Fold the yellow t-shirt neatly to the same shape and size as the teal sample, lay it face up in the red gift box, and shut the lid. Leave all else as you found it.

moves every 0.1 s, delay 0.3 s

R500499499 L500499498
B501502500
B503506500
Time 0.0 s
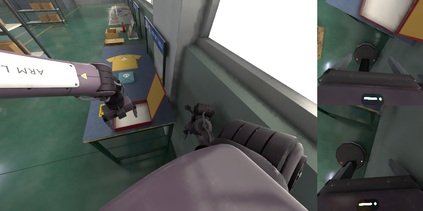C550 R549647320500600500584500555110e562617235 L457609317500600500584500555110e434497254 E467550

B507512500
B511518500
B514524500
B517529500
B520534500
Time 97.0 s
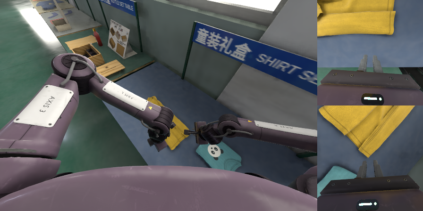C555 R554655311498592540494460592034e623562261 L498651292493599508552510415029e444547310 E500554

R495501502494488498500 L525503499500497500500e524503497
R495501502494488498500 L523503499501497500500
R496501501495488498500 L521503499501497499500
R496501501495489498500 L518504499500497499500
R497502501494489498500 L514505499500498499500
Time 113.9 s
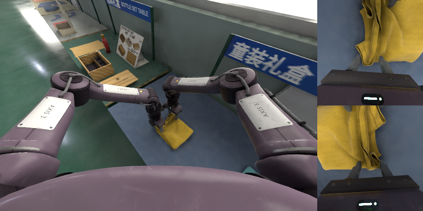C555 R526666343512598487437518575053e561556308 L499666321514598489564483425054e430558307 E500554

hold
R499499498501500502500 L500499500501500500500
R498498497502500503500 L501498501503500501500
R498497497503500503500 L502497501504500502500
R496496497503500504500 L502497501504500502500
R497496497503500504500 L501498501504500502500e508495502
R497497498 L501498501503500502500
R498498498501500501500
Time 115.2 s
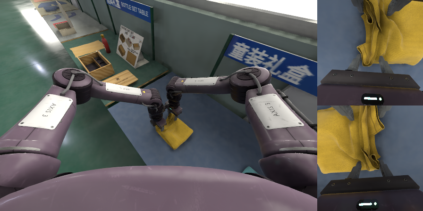C555 R524665342504600492436509576053e569555307 L500665322510599496564491424054e433556308 E500554

R501500498499500500490 L500499498500500500490
R501500498499500499490 L501500498499500499490
R501500498499500498500 L501500498
R501499498498500498500 L501500498498500498490
R501499497498500498490 L501499498498500498490
R501500497498500498490 L500500498498500498490
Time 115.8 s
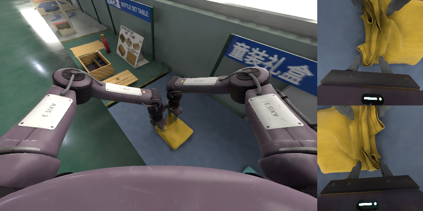C555 R524665342505599491436510576053e568555307 L500665322510599496564490424046e432556308 E500554

R501500497498500499490 L500500497498500498490
R501499497499500499490 L500500498499500499490
R500499498500500499490 L501499498500500500490
R500499499 L501499498500500500492
R500499499500500500490 L500499498500500500493
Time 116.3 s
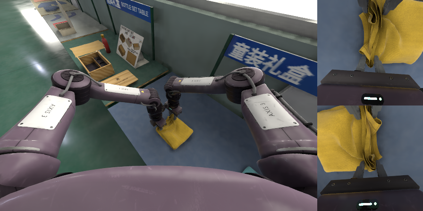C555 R525665341508599487436515576033e565556307 L501665321514599492564485425018e431557307 E500554

R500499499500500500490
R500499499500500500490
R500499499500500500493
R500500499500500500493
R500500499500500500493
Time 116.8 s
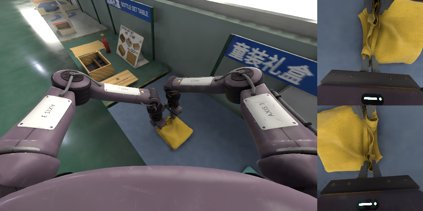C555 R525665341509599487436516575013e565556307 L501665321514599492564485425007e431557307 E500554

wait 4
R500499498500500500490
hold
hold
hold
R501495498 L501495498
R502490497 L501490497499500499500
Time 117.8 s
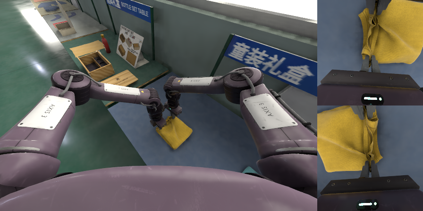C555 R525665341509599487436516575005e564556307 L501665321514599492564485425007e431557307 E500554

R504483495499500499500 L502483495
R505478492 L504478493499500499500
R506474491499500499500e508483500 L506475491498500499500
R507474489498500498500 L507474489498500498500
R509475488 L508475487
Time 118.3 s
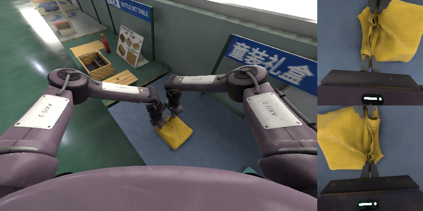C555 R526661340510599486436517575005e566553307 L502661320515598491564483425007e430556307 E500554

R509477487498500499500 L509477487498500499500
R511478486498500498500e508483497 L510479485498500499500e503490500
R512480484498500498500e506480497 L512480484499500498500
R513480482498500499500e510481495 L513480482499500498500
R514482481498500499500e511482494 L514482481498500498500
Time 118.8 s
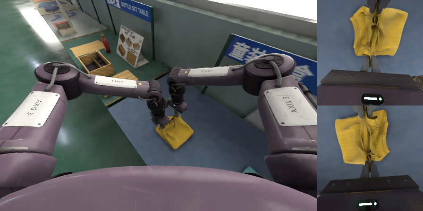C555 R530648335512598484437520575005e574544306 L506648315517598488563480425007e428550308 E500554

R515484481498500498500e508482494 L514485481499500498500
R514486483e508486494 L513487483499500498500
R510490486499500499500 L510490486
R506494490 L507493490
R503497495499500500500
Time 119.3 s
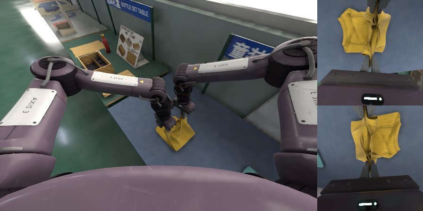C555 R537638326515597481437524574005e580533303 L513638305521597486563476426007e429547308 E500554

L500499498
hold
hold
hold
hold
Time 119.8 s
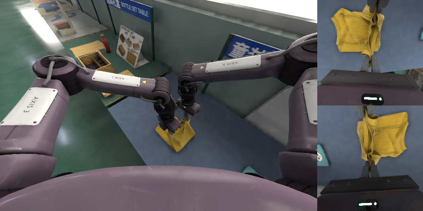C555 R541635322515597479437526574005e584530301 L516635301522596485562474426007e431546308 E500554

R499499498
hold
R499499499
hold
hold
hold
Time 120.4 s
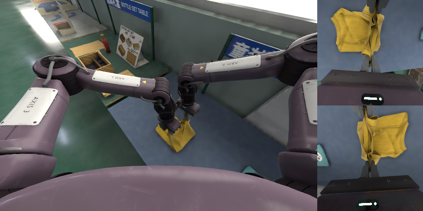C555 R540635321515597479437526574005e584530301 L516635301522596485562474426007e431546308 E500554

R497502501500500499500 L498502501
R495505504 L495505504499500499500
R492508507499500499500 L492509507
R490511510499500499500 L490512510499500499500
R490515510499500499500 L489515511498500499500
R490517511498500499500 L489517511498500499500
R490518510498500498500 L491518510498500499500
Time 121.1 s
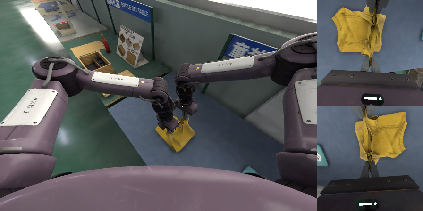C555 R539637324516596478438527574005e580532303 L515638303522596484562473426007e429548308 E500554

R491518509499500498500 L492518509498500499500
R493519508499500498500 L492519508498500499500
R494520507499500498500 L493520507498500498500e501509500
R494521507498500498500 L494521507498500498500
R494521506 L494521507498500498500
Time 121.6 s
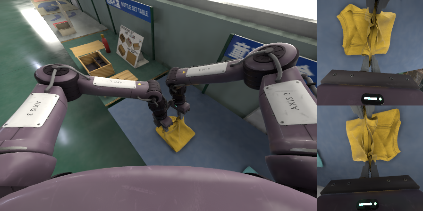C555 R533648330519595475439532572005e566541307 L509648310524595480562469428007e426554307 E500554

R496521505499500499500 L495521505498500498500
R497519504499500499500 L496519503
R498514502499500499500 L498514502499500499500
R499508500499500499500 L499509501
R500504499 L499504499
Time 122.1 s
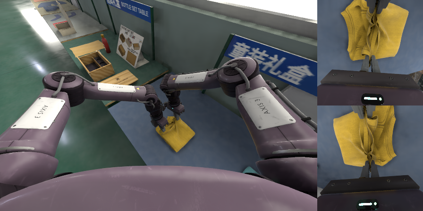C555 R530660334522593471440536571005e555552308 L506660314527593475560464429006e426560306 E500554

hold
hold
hold
hold
hold
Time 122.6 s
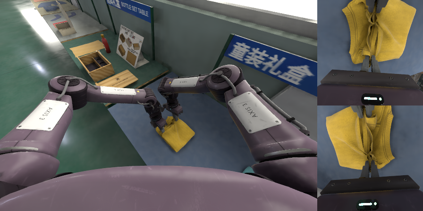C555 R530664335523593470440537571005e552554308 L506664315528593475560463429006e427561306 E500554

R502499498
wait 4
R500500499500500500540 L500500499500500500540
R499500500500500500540 L499501500501500500540
R498501501501500501540 L498502502501500501540
R497502503503500501540 L496502504502500502540
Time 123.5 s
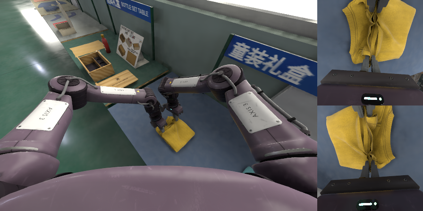C555 R530664335522593470440537571005e552554308 L506664315528593475560463429006e427561306 E500554

R496503505504500502529 L494502505503500503540
R494503506504500503500 L493502507504500503528
R494502507504500503500 L492502508504500504500
R494502507504499503500 L492502508504500504500
R495502507504499503500 L493502507503500503500
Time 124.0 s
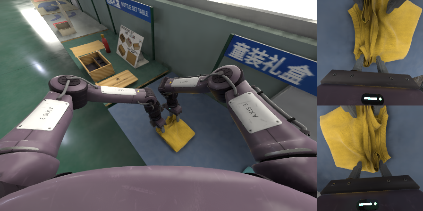C555 R528665338520595474439533573050e552555308 L504665317525594478561467428044e427561306 E500554

R495501506504500503500 L494502505503500503500
R497500504504500503500 L496501504504500504500
R498500502504500503500e509504500 L497500502503500504500
R499500500503500502500 L498500501502500503500e507496502
R500499500502500501500 L499500500502500501500
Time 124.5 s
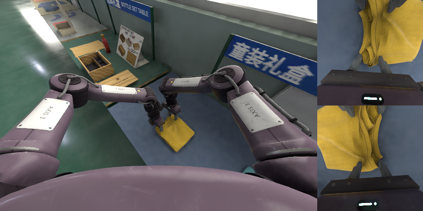C555 R525666342515597481437524574050e554555308 L500667321519597484563476426050e428560306 E500554

L499499500
hold
hold
hold
hold
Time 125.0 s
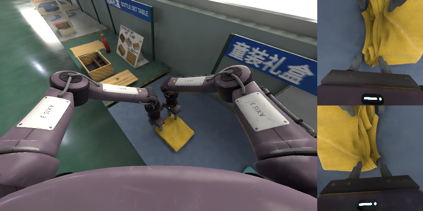C555 R524666343512598485437519575050e558555308 L499666322516598488564481425050e429558307 E500554

R501501499 L500500498500500501500
R500502499501500500500 L500502498
R500503499 L500503499500501501500
R501504499501500501500 L500504499
R501505500 L500504499500500501500
R500504500 L500504498
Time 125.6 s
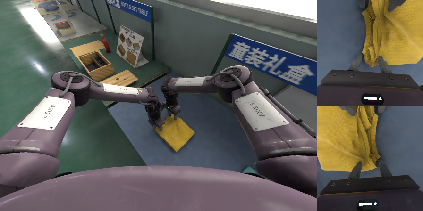C555 R525667343513598486437519575050e558555308 L499667322514598488563481425050e431559307 E500554

R500503499 L499503498501500501500
R500503499 L499502499
hold
hold
hold
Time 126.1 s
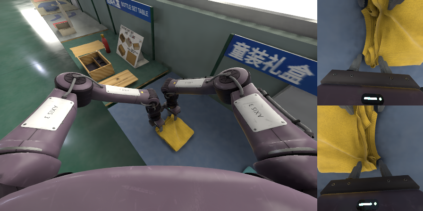C555 R525669343512598486436518575050e558557308 L499669322513598488564482425050e432560307 E500554

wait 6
R501502498500500500490 L500501498499500500460
R502502497500500500490 L501501497499500500460
R503502495499500499490 L503501496498500499460
R505501494498500498500 L504501494498500498500
R504500494498500498490 L503500495498500498490
R505500493498500498490 L502500495498500499490
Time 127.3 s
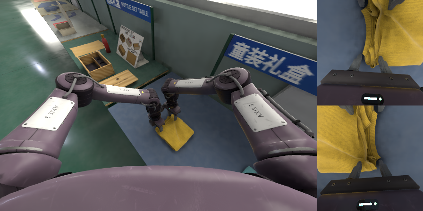C555 R525669343512598486437518575044e558557308 L499669322513598487564482425042e432560307 E500554

R505500493497500498490 L503500494498500498490
R506500493497500498500 L504500493498500498490
R506500492498500498500 L505500493498500498490
R506500492498500498500 L504500493498500499493
R505500494498500498500 L504501494498500499493
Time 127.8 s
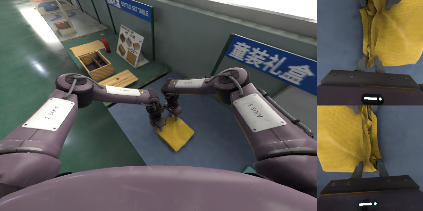C555 R527669341515597482437523574040e557557308 L501669319517597483563476426019e431561307 E500554

R504500495498500498500 L504501495499500499492
R502499497499500499490 L503500496499501499493
R501500498500500500490 L501501498500501500495
R501500498500500500490 L501502498500500500500
L501502498500500500495
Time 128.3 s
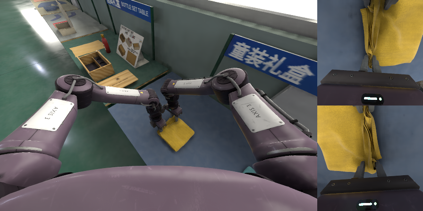C555 R529669339518596479438528574030e556557308 L503668318519596480562473427009e431561307 E500554

R500500499500500500490
R500500499500500500490
R500501499500500500494 L501502498
R500501500500500501494
hold
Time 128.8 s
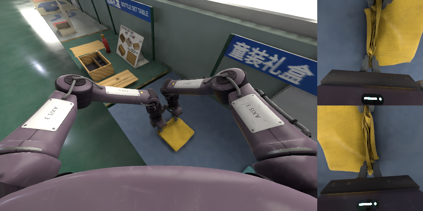C555 R529668339518596479438528574013e556557308 L503668318519596480562473426008e431561307 E500554

R501501499501500500500
hold
hold
hold
hold
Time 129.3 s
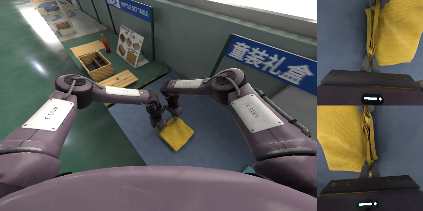C555 R529668339518596479438528573008e556557308 L503668318519596480562473426009e431561307 E500554

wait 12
R501498499500500501500 L502500498
R501495499 L502496497
R502490498501500502500 L503492496501500500500
R502486497 L503487496502500501500
R503481496502500502500 L503482495502499501500e500488502
R502477495502501503500 L503478494502499501500
R502475495501501503500 L503475494503500501500
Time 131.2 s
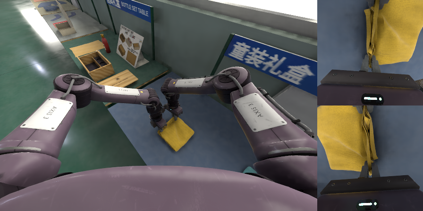C555 R529666338517596479438527573008e558555308 L503666317519596481562473426008e431560307 E500554

R502475495501500503500 L502474495503500501500
R501474495501500503500 L501475495503500501500
R501474495501500503500e514482497 L501475495503500501500
R501475494501501503500 L500475496502500501500
R500475494501501503500 L499474496502500502500
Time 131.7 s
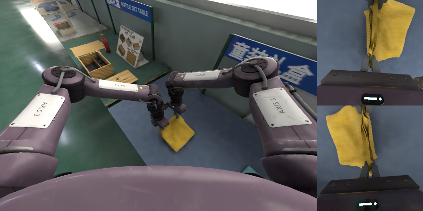C555 R530653336511598482437521575008e571545307 L505653315517598487563479425008e428552307 E500554

R500475494502501502500 L497474496503501502500
R500473494502503502500 L497474495503503502500
R499472493502503502500 L496473495502503502500
R499473493503503502500 L496473495502503502500
R499473493503503502500e510482492 L496473495503503502500e500481497
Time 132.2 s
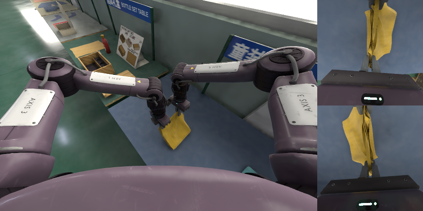C555 R530640334506599485437515576008e580537303 L504640313514599492563485424008e426545307 E500554

R498473493503503502500e506477491 L496474495503503502500e501479497
R498475492502503502500e507482492 L495475496503503503500e502477496
R497477493502503502500e508489493 L495477496502503503500e503474495
R497481494503503502500e508493494 L496481497502504502500e503478495
R496483495503504502500e507494494 L497483499503504502500
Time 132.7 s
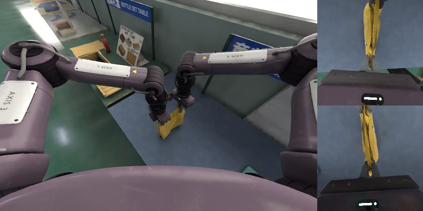C555 R530625331501600490441509581008e587527298 L502625311510599496559491420008e425533306 E500554

R495485497503505502500 L495485501504505502500
R494486498503505502500 L492486503504506502500e500483494
R492486499504505502500 L489486504504506502500e499476491
R491487499504506502500 L487487505504505502500
R490489500504505502500 L486490506504505502500
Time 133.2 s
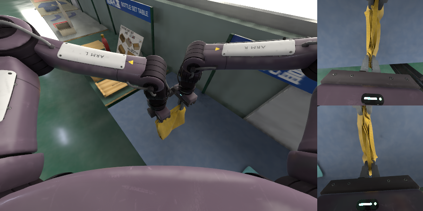C555 R528616328497600495447503585008e590523295 L500616311506600501554497416008e426524304 E500554

R490491501503505502500 L486491506504505502500
R490493501503504502500 L487493506503504502500
R492495501503503502500 L490495505502504502500
R494497500502503501500 L493497503502503502500
R497498500 L495498501502502501500
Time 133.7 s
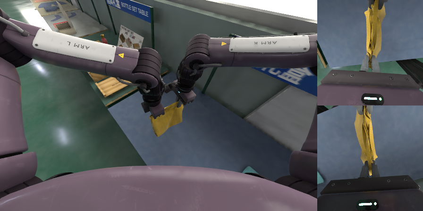C555 R523609329493600503456494590008e592522294 L493609315503600508544506411008e422516299 E500554

L497499500
R499499499
hold
hold
hold
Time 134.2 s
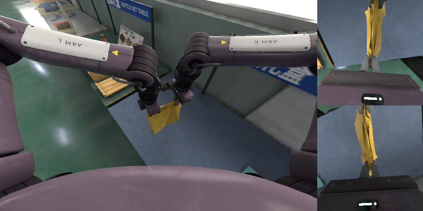C555 R521608330492600506459492591008e591522294 L490608316501599510541509409008e420515298 E500554

hold
hold
hold
hold
hold
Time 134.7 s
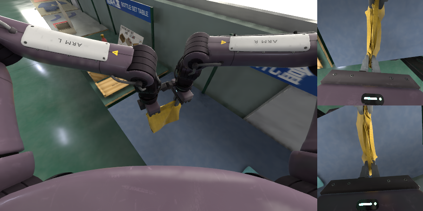C555 R521608330492600505459492591008e591522294 L490608316501599510541509409008e420515298 E500554

hold
hold
hold
B497497496
B490492487
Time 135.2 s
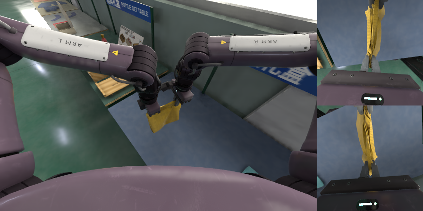C555 R521608330492600505459492591008e591522294 L490608316501599510541509409008e421515298 E500554

B481486475
B472480464
B464474454
B458470446
B453467439
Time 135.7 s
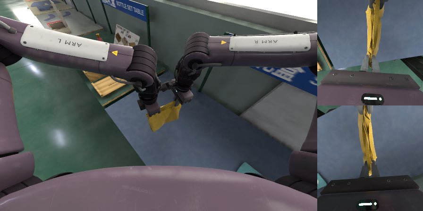C555 R521609329492600505459492591008e593521292 L491609315502600510541508409008e422515296 E500554

B449465435
B446463432
B445463430
B446464430
B448465433
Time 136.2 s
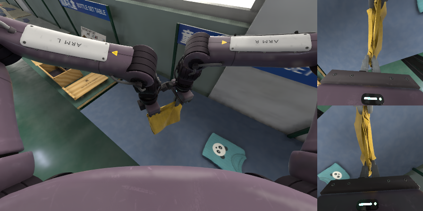C555 R521608329492600505459492591007e591521293 L490608316501599510541509409008e420515297 E500554

B452466438
B457470444
B463474452
B471479462
B479484472
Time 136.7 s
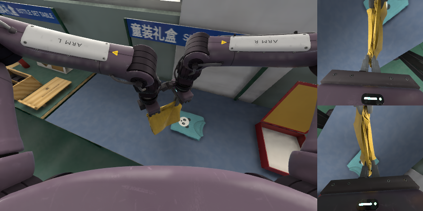C555 R520608330491599506459491591007e593522291 L490608317501599510541509409008e422515298 E500554

B487490483
B495495492
B501495493
B504487485
B506476475
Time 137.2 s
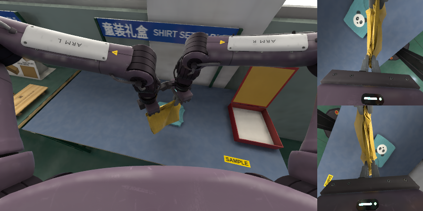C555 R520608331491599506459491591007e589522296 L489608317501599510541509409008e419515300 E500554

B508467464
B509459455
B509452447
B510447443
B511443439
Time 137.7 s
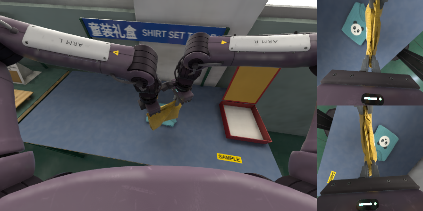C555 R522608330492600506459492591007e594522294 L492608316502599510541508409008e424515298 E500554

B512441435
B511440434
B511441435
B511443438
B510447442
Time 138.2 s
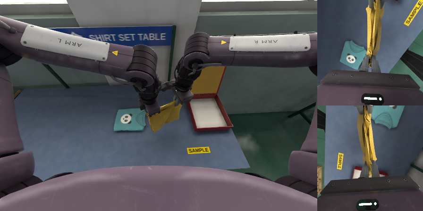C555 R521608330492600505459492591007e597522292 L490608316501599510541509409008e426515301 E500554

B509453447
B509460455
B507467464
B505475473
B504485483
